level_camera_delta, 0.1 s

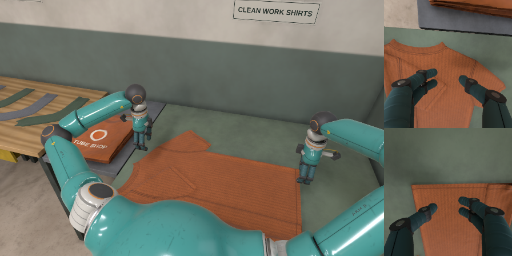R 392 658 606, 3 100 8, -28 8 -96, 40, tips 0 -29 145, 12 28 146, -12 28 147. L -188 655 774, 3 100 8, 27 -9 96, 40, tips 0 29 145, 12 -28 146, -12 -28 147. Base. Camera 787, 0 60 80, 100 0 0

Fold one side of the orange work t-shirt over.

R499499498500500500499t500500500i500500500m500500500 L499499498500500500500t500500500i500500500m500500500 B522500500
